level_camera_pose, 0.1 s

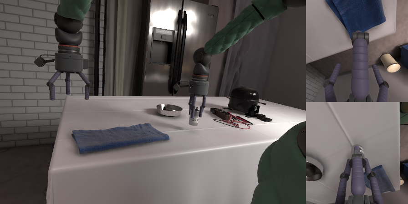R 202 213 771, 0 100 0, 49 -1 -87, 39. L -270 149 604, 0 100 0, 49 0 -87, 102. Camera 295, 2 22 97, 100 -9 0
R551553443500600500549499413039 L433537401500600500549500413102

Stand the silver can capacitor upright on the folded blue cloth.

R540553438500600500549500413000 L432537401
